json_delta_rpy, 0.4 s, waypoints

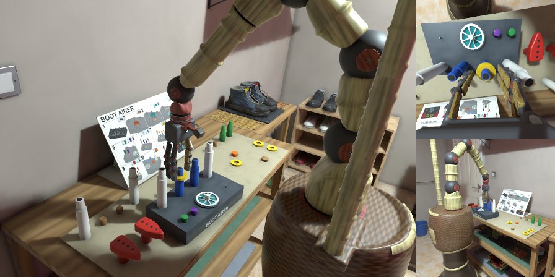R 494 141 167, -1 0 -100, 3 100 0, 64. Camera -85 816 741, 51 -73 -45, -80 -60 6

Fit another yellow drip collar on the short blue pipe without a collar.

{"arm": {"position": {"x": -0.7, "y": -16.9, "z": 58.4}, "rotation": {"roll": -0.1, "pitch": 0.0, "yaw": 0.0}}}
